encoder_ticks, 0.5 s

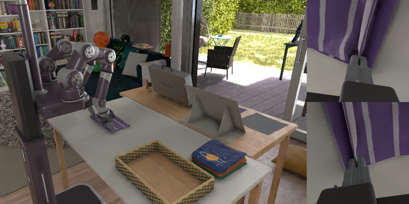R joints -12 39 57 109 0 -46 -78, 308 -135 831, 35 7 -93, 94 -2 35, 2. L joints -10 51 38 120 0 -51 -80, 315 145 832, 35 -6 -94, -94 -1 -35, 2. Torso joints 804. Base. Camera -389 -1432 1602, 58 72 -38, 78 -63 0
1906,2487,2699,3284,2051,1530,1165,2,1934,2630,2483,3417,2050,1473,1138,2,804,0,0,2048

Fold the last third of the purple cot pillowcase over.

1899,2506,2730,3275,2053,1474,1172,1,1924,2649,2509,3411,2055,1426,1144,4,804,0,0,2048
